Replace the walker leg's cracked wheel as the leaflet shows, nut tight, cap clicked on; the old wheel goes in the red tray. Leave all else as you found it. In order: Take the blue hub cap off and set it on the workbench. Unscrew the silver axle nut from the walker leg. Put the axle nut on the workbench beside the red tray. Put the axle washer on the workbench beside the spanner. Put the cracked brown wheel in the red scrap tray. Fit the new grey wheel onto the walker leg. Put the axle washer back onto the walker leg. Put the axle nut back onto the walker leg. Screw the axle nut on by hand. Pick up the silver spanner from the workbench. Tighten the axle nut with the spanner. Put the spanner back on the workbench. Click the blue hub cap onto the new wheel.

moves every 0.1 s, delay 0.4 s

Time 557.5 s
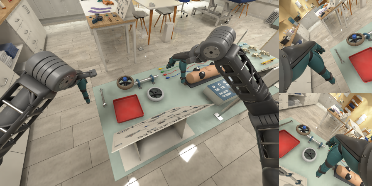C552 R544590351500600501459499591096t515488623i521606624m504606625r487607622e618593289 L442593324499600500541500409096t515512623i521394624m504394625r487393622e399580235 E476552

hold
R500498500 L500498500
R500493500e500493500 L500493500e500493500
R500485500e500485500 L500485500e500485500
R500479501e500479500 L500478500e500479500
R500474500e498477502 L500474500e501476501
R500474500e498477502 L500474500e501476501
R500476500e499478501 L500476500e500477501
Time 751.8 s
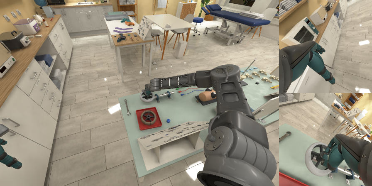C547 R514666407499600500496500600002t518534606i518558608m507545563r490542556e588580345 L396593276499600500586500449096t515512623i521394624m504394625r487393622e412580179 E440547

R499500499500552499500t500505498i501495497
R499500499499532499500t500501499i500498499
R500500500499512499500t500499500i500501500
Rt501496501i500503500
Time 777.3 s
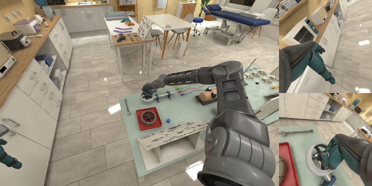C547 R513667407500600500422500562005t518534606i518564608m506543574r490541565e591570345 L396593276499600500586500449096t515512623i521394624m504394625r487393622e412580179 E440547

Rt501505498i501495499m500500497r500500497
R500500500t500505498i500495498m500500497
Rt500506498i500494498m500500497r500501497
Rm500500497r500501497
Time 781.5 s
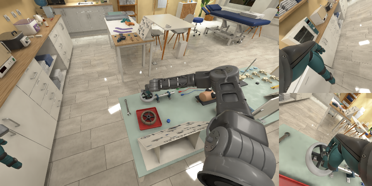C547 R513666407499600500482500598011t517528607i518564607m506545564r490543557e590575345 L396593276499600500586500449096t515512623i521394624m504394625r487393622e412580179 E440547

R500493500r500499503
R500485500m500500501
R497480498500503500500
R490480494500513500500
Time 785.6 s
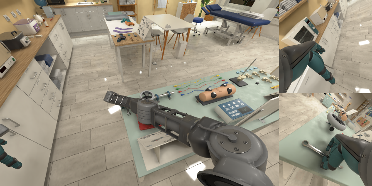C547 R472690390506600502596493526012t517527606i517567608m506543574r490540566e505608325 L396593276499600500586500449096t515512623i521394624m504394625r487393622e412580179 E440547

Ri501494499
R502501500t500502501i500494500
Ri500495500
Rt500502500i500495500
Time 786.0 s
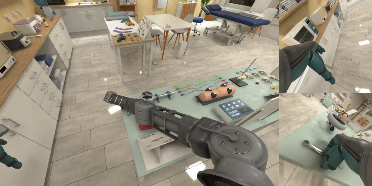C547 R472691390506600502596493527008t517530606i518563608m506543574r490540566e504607324 L396593276499600500586500449096t515512623i521394624m504394625r487393622e412580179 E440547

Rt501503500i501495500
Rt500500499i500498499
Rt501503498i501497497m500500498r500500498
Rm500500497r500500497
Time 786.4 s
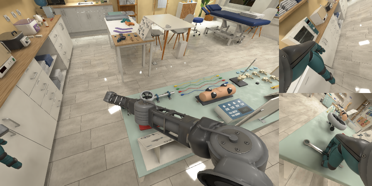C547 R472690390506600502596493527002t517532606i518557609m506543574r490540566e503607324 L396593276499600500586500449096t515512623i521394624m504394625r487393622e412580179 E440547

Rt501504499i501496498m500500497
R501500500t500502499m500500497r500500497
Rm500500497r500500497
Rm500500497
Rm500500497r500501497
hold
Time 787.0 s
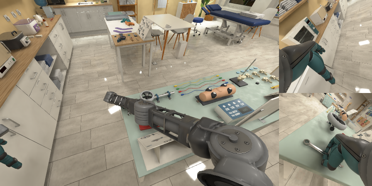C547 R472691390507600502596493527001t518534606i519557608m506543570r490540563e504607324 L396593276499600500586500449096t515512623i521394624m504394625r487393622e412580179 E440547

Rm500501498r500501498
R500500500
R500497500
R500493500
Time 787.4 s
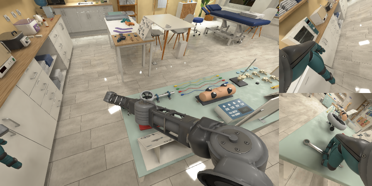C547 R472690390507600502596493526001t518534606i519557608m506543566r490541559e504607324 L396593276499600500586500449096t515512623i521394624m504394625r487393622e412580179 E440547

R501487500
R501483500
R500478500
R500474500
R500471500
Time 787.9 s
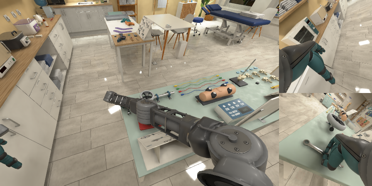C547 R472689390507600502596493526001t518534606i519557608m506544565r490542558e510609328 L396593276499600500586500449096t515512623i521394624m504394625r487393622e413580179 E440547

R500472501
R500473500
R500473500
R502474502499497500500
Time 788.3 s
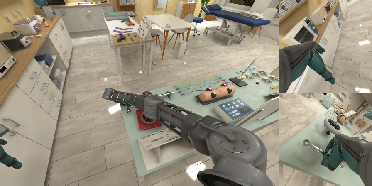C547 R472679390506600502596493526001t518534606i519557608m506544565r490542558e518608335 L396593276499600500586500449096t515512623i521394624m504394625r487393622e412580179 E440547

R505477505499493501500
R509482508499486502500
R513486510499479502500e537492517
R515488511499475502500
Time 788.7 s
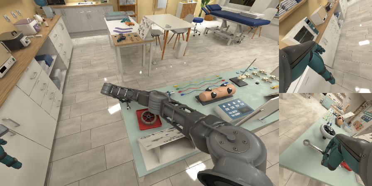C547 R472667390506600502596493527001t518534606i519557608m506544565r490542558e523605338 L396593276499600500586500449096t515512623i521394624m504394625r487393622e412580179 E440547

R515489511498475502500
R515491512498475503500
R515492513498474503500
R517493513499473502500
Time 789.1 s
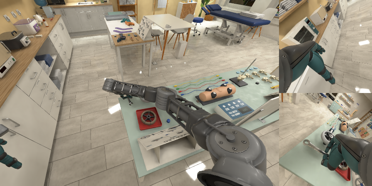C547 R476660393503600502587496549001t518534606i519557608m506544565r490542558e537602345 L396593276499600500586500449096t515512623i521394624m504394625r487393622e412580179 E440547

R517494513499471501500
R517496514499469501500
R517498515500468502500
R518499515500468502500
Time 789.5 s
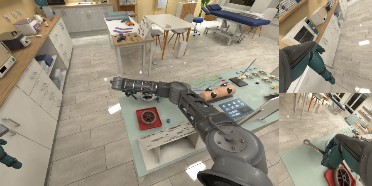C547 R482656398500600501563500578001t518534606i519557608m506544565r490542558e555597349 L396593276499600500586500449096t515512623i521394624m504394625r487393622e412580179 E440547

R518499515500468501500
R518499515500468501500
R518500515499468501500
R519501515499467501500
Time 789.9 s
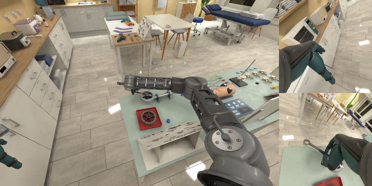C547 R490655404498600500522500597001t518534606i519557608m506544565r490542558e572589349 L396593276499600500586500449096t515512623i521394624m504394625r487393622e412580179 E440547

R518501515499468502500
R516500514499470502500
R515500513499472501500
R514501512500473501500
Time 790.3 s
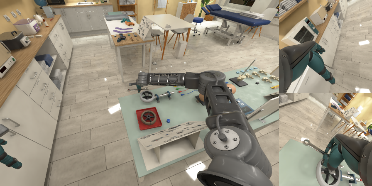C547 R497655410499600499475501597001t518534606i519557608m506544565r490542558e584580347 L396593276499600500586500449096t515512623i521394624m504394625r487393622e412580179 E440547

R515501512500475501500
R515501512500476501500
R513501512499476501500
R512502512499476501500
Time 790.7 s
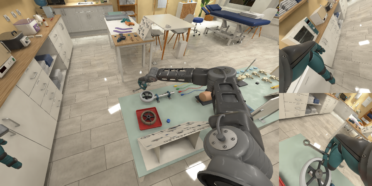C547 R504655416498600497437501578002t518534606i519557608m506544565r490542558e588576346 L396593276499600500586500449096t515512623i521394624m504394625r487393622e412580179 E440547

R512501511500476501500
R512501511500476501500
R512501511500477501500t499502499i501494497m500500499r500501499e476517507
R509501507500483500500
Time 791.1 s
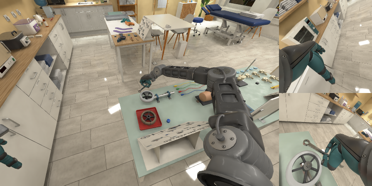C547 R510656421499600497414501552002t518534606i519557608m506544565r490542558e585579347 L396593276499600500586500449096t515512623i521394624m504394625r487393622e412580179 E440547

R504500503501491500500
hold
hold
R499500501500499498500
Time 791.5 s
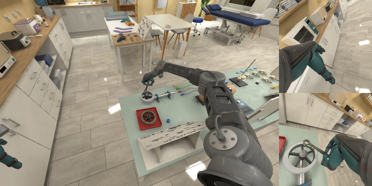C547 R515656425498600496402499521002t518534607i519557608m506544565r490542557e577585349 L396593276499600500586500449096t515512623i521394624m504394625r487393622e412580179 E440547

R495503501501493494500
R489507500502486490500
R485509500502482487500i500497499
R485509500502482487500
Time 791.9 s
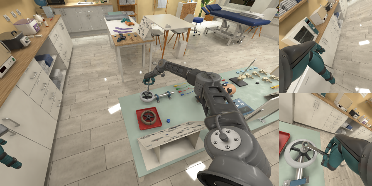C547 R516656426499600497401500516001t517533607i519555607m506544565r490543557e576586349 L396593276499600500586500449096t515512623i521394624m504394625r487393622e412580179 E440547

R487508500502484488500
R489508500502486489500
R492508500501491493500
R495507499
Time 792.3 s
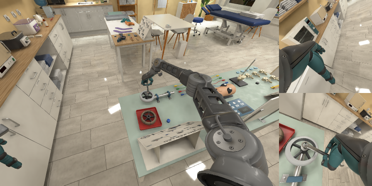C547 R512659426514599500401514497001t517533607i519555607m506544565r490543557e561590351 L396593276499600500586500449096t515512623i521394624m504394625r487393622e412580179 E440547

R499507499
R500506500501500500500t500504497
R499505501502501501500
R501503501502502502500
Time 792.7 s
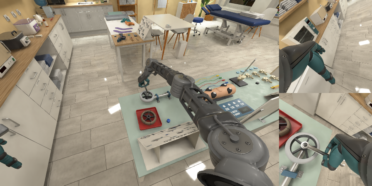C547 R508663426525597505405526481001t517533607i519555607m506544565r490543557e547591350 L396593276499600500586500449096t515512623i521394624m504394625r487393622e412580179 E440547

R503502501503502501500
R502501501503502499500
R503501500503503498500
R502501499503503499500
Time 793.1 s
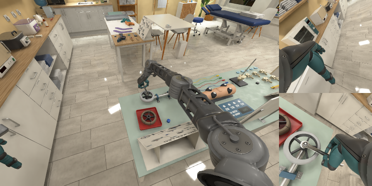C547 R508665426525597507405526482001t517533607i519555608m506544565r490543557e550592350 L396593276499600500586500449096t515512623i521394624m504394625r487393622e412580179 E440547

R502501499502503502500
R501500499501503505500
R500499501502503501500
R500499502503503496500
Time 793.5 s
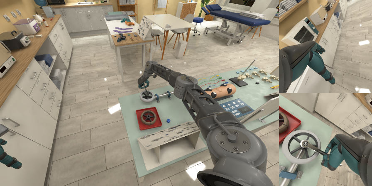C547 R509666426526596510405528487001t517533607i519555608m506544565r490543557e557592350 L396593276499600500586500449096t515512623i521394624m504394625r487393622e412580179 E440547

R501500502501503500500
R505500502500503506500
R507500501502503501500t501504497i500498499
R504500499503503494500
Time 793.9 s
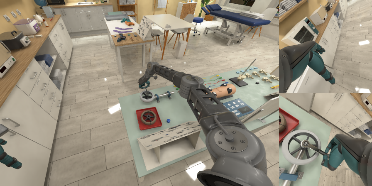C547 R509666426525596511404526492001t517533607i519555608m506544565r490543557e561591350 L396593276500600500586500449096t515512623i521394624m504394625r487393622e412580179 E440547

R500500499501503499500
R500499499500502507500
R502500500501503503500
R501500501502504495500
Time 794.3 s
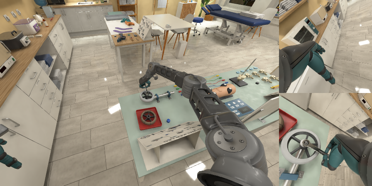C547 R511666427526596512404526496001t517534607i519556608m506544565r490543557e564591350 L396593276500600500586500449096t515512623i521394624m504394625r487393622e412580179 E440547

R499500501501503497500
R502499501500502502500
R504499501500502503500
hold
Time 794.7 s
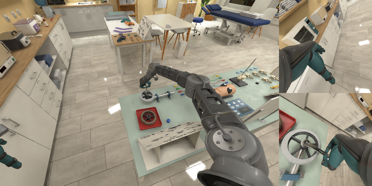C547 R512666427525596513403525501001t517534607i519556608m506544565r490543557e567590350 L396593276500600500586500449096t515512623i521394624m504394625r487393622e412580179 E440547

R499500500
hold
R500500500501500499500
R499499499503500494500
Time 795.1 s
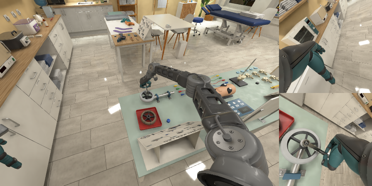C547 R512666427524596512403524504001t517534607i518556608m506544565r490543557e568590350 L396593276499600500586500449096t515512623i521394624m504394625r487393622e412580179 E440547

R498498499505500489500
R497498499505499493500
R497499500504498499500
R499500500503497497500
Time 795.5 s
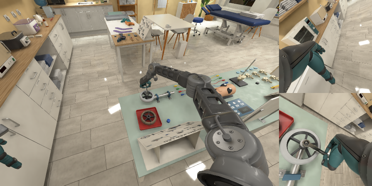C547 R512666427526596513403525505001t517534607i518556608m506544565r490543557e568589350 L396593276499600500586500449096t515512623i521394624m504394625r487393622e412580179 E440547

R498500500503496493500
R496500498501495500500
R498500498500496509500
R499500499501496503500
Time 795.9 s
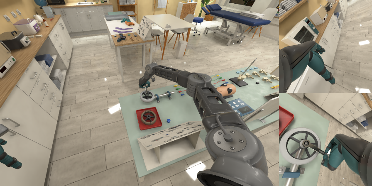C547 R512665427533592520406533505001t517534607i518556608m506544565r490543557e569589350 L396593276499600500586500449096t515512623i521394624m504394625r487393622e413580179 E440547

R495500500503496493500e491498502
R493499500501496498500
R498498501499496508500
R502499501501496503500
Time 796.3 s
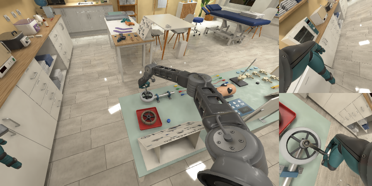C547 R511665426530593523405531500001t517534607i518557608m506544565r490543557e570588350 L396593276499600500586500449096t515512623i521394624m504394625r487393622e413580179 E440547

R499500500503497493500
R495500499501497497500
R497499499499496505500
R499499500500496504500
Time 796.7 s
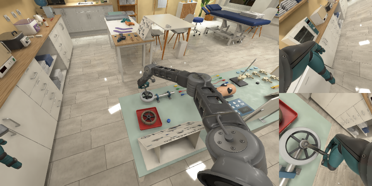C547 R509665426528592526405530495001t518534607i519556608m506544565r490543557e570588350 L396593276499600500586500449096t515512623i521394624m504394625r487393622e413580179 E440547

R497500500501496498500
hold
hold
hold
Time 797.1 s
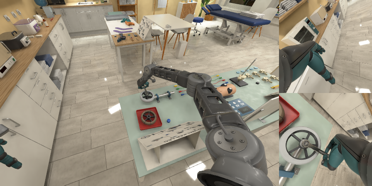C547 R508665426528592529406532490001t518534607i518556608m506544565r490543557e569588350 L396593276499600500586500449096t515512623i521394624m504394625r487393622e413580179 E440547

hold
R500499500501501500500
R502500501501503500500
R504501502501506499500
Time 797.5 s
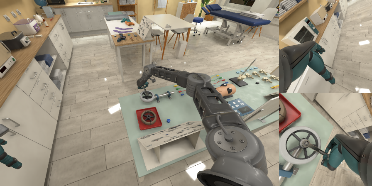C547 R507665426529591531407534488001t518534607i518556608m506544565r490543557e568588350 L396593276499600500586500449096t515512623i521394624m504394625r487393622e413580179 E440547

R505501502502508499500
R505500501502508500500
R506500501501508500500
R505500501501508500500
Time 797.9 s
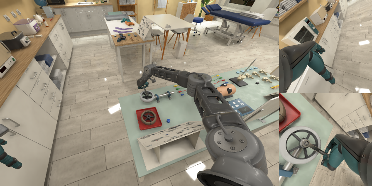C547 R508665426530590531407534491001t518534607i518556608m506544565r490543557e569588350 L396593276499600500586500449096t515512623i521394624m504394625r487393622e412580179 E440547

R505500501501508500500
R506500501501508500500
R506500501501508500500
R506500501501509500500
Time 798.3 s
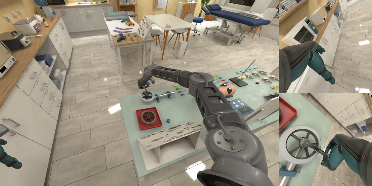C547 R510665427534590529406535503001t518534607i518556608m506544565r490543557e571587350 L396593276499600500586500449096t515512623i521394624m504394625r487393622e412580179 E440547

R506500501501509499500
R506500501501508499500
R506499501501508500500
R506499500501508500500
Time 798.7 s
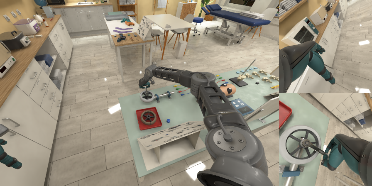C547 R512666427537589526407535514001t517534607i518556608m506544565r490543557e573586350 L396593276499600500586500449096t515512623i521394624m504394625r487393622e412580179 E440547

R506499500501508500500
R506500500501508500500
R507500500501508500500
R507500500501508500500
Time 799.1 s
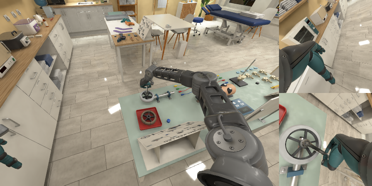C547 R515666427541589522410535526001t518534607i518556608m506544565r490543557e575585349 L396593276499600500586500449096t515512623i521394624m504394625r487393622e412580179 E440547

R506499500501508499500
R506499500501508499500
R506499500501508500500
R505500500
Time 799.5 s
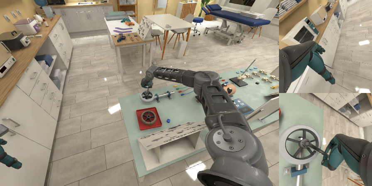C547 R517666426543589518413534537001t518534607i518557608m506544565r490543557e576584349 L396593276499600500586500449096t515512623i521394624m504394625r487393622e412580179 E440547

R499500501500497500500
hold
hold
hold
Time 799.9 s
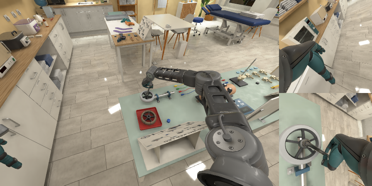C547 R520666426545588514418534547001t518534606i518557608m506544565r490543557e577584349 L396593276499600500586500449096t515512623i521394624m504394625r487393622e413580179 E440547

hold
hold
Rt500502498i500498499
Rt500501500i500499500
Rt500498500i500502500
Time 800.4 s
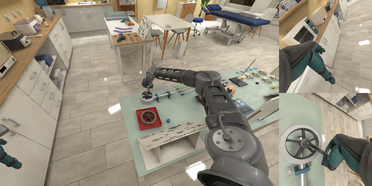C547 R519666426544588516417534544001t518534606i518557608m506544565r490543557e577584349 L396593276499600500586500449096t515512623i521394624m504394625r487393622e412580179 E440547

Rt500496500i500504500
R500500501499500500500t500492500i499510500m500500502r500499501
Ri499511499m500499505r500499505
Rt500497500i499507499m500500506r500498506
Ri500502500m500500506r500499505
R501503502498499503500m500500504r500499504
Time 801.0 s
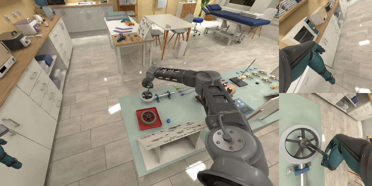C547 R519665426544588516417534544006t518531606i518560608m506544565r490543557e577584349 L396593276499600500586500449096t515512623i521394624m504394625r487393622e412580179 E440547

R503508510494498511500i500499500m500500503
R505513517491497517500
R505514519490497519500r500500501
R505513518491497518500
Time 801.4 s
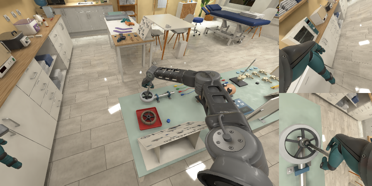C547 R519666426544589515417534543015t518526607i517569608m506544572r490541563e576585349 L396593276499600500586500449096t515512623i521394624m504394625r487393622e412580179 E440547

R508511514492498516500
R513508509494498513500t499499500i499501500
R520505501497499507500
R525501495499500502500t499496500i499503500
